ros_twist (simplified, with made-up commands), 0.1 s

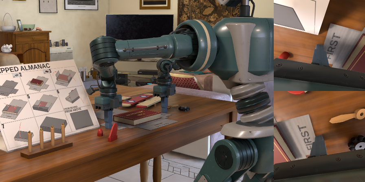R 452 66 12, 0 -1 -100, 33 -94 1, 0. L 331 409 13, -1 1 -100, 34 -94 -1, 0. Base. Camera -1149 1112 445, 86 -48 -18, -49 -87 0

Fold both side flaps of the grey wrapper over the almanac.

right_twist: {linear: {x: -0.002, y: -0.001, z: 0.025}, angular: {x: 0.00, y: 0.00, z: 0.00}}
right_gripper: {position: 0.001}
left_twist: {linear: {x: 0.002, y: -0.005, z: 0.021}, angular: {x: 0.00, y: 0.00, z: 0.00}}
left_gripper: {position: 0.000}
cmd_vel: {linear: {x: 0.000, y: 0.000}, angular: {z: 0.00}}
